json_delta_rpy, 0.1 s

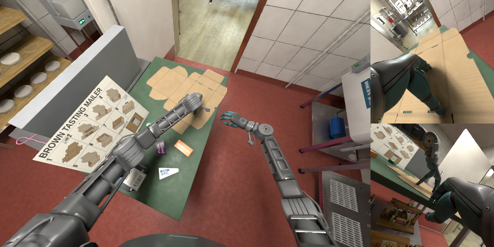R 572 -209 864, 34 54 -77, 40 66 64, 26, tips 15 27 124, 21 67 125, 4 67 125, -12 68 122. L 662 -38 875, 3 -1 -100, -98 19 -3, 96, tips 10 10 123, 21 -106 124, 4 -109 126, -13 -107 122. Base. Head 5 66. Camera 220 5 1568, 41 3 -91, 8 -100 0

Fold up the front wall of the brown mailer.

{"right": {"position": {"x": -0.1, "y": -0.2, "z": -0.5}}, "left": {"position": {"x": -0.8, "y": -0.8, "z": 0.1}, "thumb": {"thumb_x": 0.9, "thumb_y": 0.5, "thumb_z": 0.1}, "middle": {"middle_x": 0.3, "middle_y": 1.2, "middle_z": -0.3}}}
